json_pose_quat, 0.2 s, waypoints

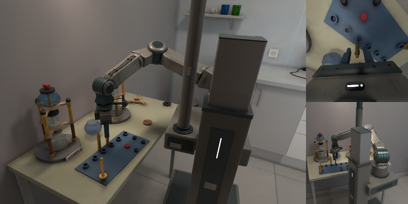R -156 484 82, 0 0 -100, -85 -53 0, 37. Base. Camera -848 70 622, 86 25 -44, 30 -95 4
{"arm": {"position": [-0.156, 0.484, 0.082], "rotation": [0.000, 0.873, -0.487, 0.001], "gripper": 0.037}, "base": [0.000, 0.000, 0.000]}

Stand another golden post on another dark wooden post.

{"arm": {"position": [-0.156, 0.484, 0.078], "rotation": [0.001, 0.872, -0.490, -0.002]}, "base": [0.000, 0.000, -0.001]}
